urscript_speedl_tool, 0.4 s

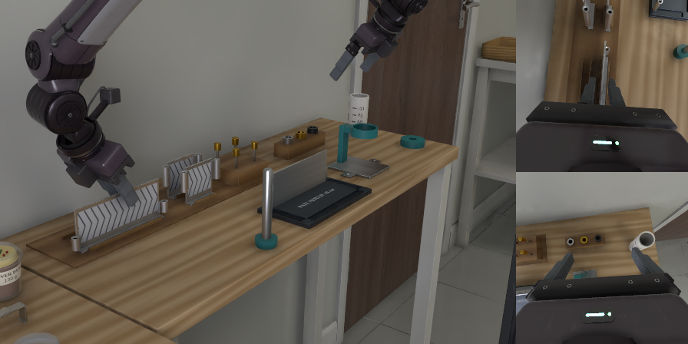R 211 315 1527, -44 82 37, 64 0 77, 110. L -210 436 1072, 34 83 45, 80 0 -60, 24. Base. Camera 503, 1 34 94, 100 -2 0

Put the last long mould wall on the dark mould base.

speedl(in_tool([0.000, 0.000, 0.000, 0.00, 0.00, 0.00]), a=5) # right
rq_move(0) # right
speedl(in_tool([-0.001, 0.002, 0.002, 0.00, 0.00, 0.00]), a=5) # left
rq_move(255) # left
set_base([0.000, 0.000, 0.000])
